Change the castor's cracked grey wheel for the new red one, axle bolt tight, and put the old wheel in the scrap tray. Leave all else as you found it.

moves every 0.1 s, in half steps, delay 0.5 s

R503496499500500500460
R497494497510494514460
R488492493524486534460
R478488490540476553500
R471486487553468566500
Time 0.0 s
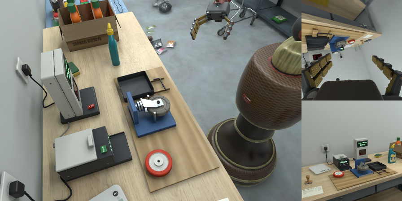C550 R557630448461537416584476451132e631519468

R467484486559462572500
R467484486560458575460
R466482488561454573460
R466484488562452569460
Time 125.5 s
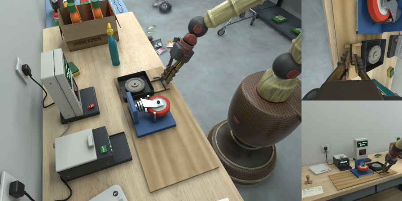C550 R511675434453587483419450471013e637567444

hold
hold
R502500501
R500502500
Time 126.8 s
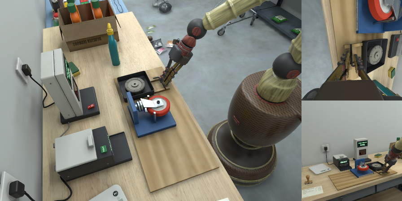C550 R510678434453587484418450472013e635567444

R498504499
R498502499
R502496501
hold
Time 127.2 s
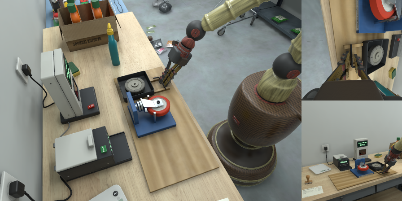C550 R509679433453587484418450471013e633568444

hold
hold
hold
hold
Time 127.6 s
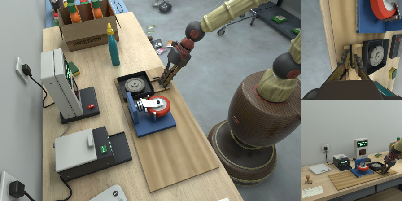C550 R509680433453587484418450471013e632568444

R502498501500500500486
hold
hold
hold
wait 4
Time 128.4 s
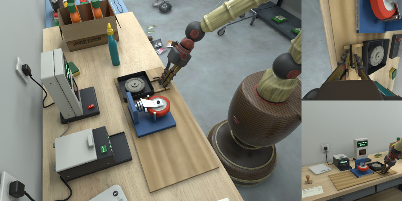C550 R509680433453587484418450471013e633568444

hold
hold
hold
hold
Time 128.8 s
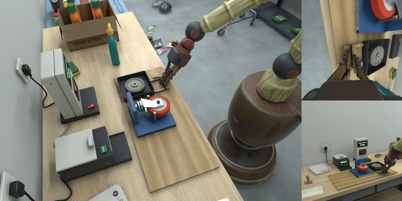C550 R509680433453587484418450471005e632568444

R503472499
R501448496496502499500
R498436487487510489500
R494438476477518477500
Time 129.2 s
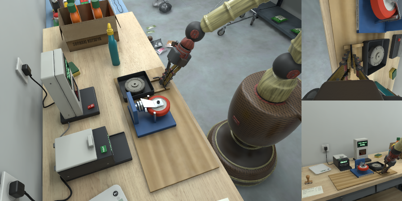C550 R509680433453587484418450471005e632568444

R487442466469522468500
R485446460465526462500
R485448458464530459500
R486446457466532458500
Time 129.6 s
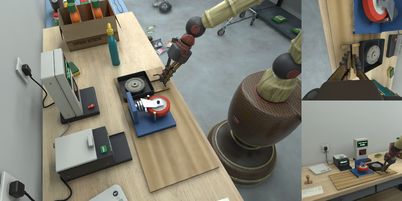C550 R509672432455587482416452476005e634566444

R488448455468530454500
R487452455470530453500
R485458454473530452500
R484464450473528450500
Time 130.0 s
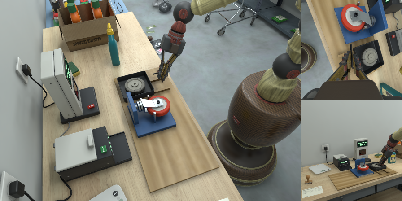C550 R505660424474591467403474504005e624567445

R483472447476528449500
R482478444479528448500
R481486442479526446500
R479492439482524444500
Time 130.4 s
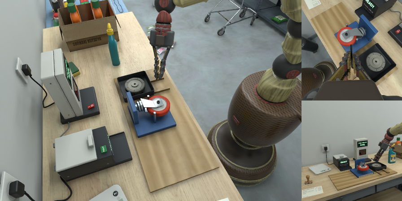C550 R502650414496588452405511528005e609571445

R478498437484524443500
R481500436487522442500
R482504438488518445500
R484510445491516450500
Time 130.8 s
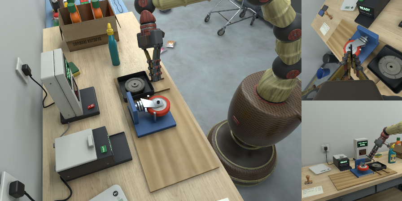C550 R497645402517577438424550542005e591581445

R490524462492510463500
R497530480494506481500
R501520492496504492500
R503504497
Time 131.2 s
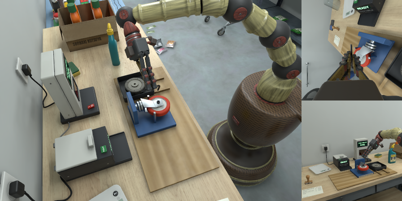C550 R492646389535560428459579546005e573597442

hold
hold
hold
hold
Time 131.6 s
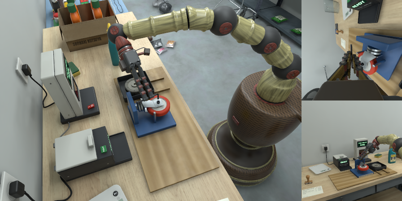C550 R490651384542550424477587544005e567605441

hold
R504496499
hold
hold
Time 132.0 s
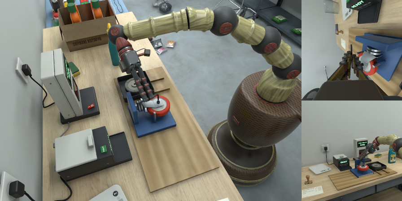C550 R490651384541550424477587544005e567605441

R504500499
R504504499500502500500
R502506501
R502504501
R502506501501502498500
R504508499
R504506499500500500500
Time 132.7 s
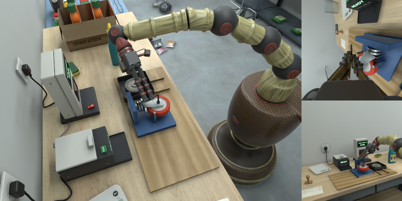C550 R490652383541550424477587544005e567605441

R503506499
R503496499
hold
hold
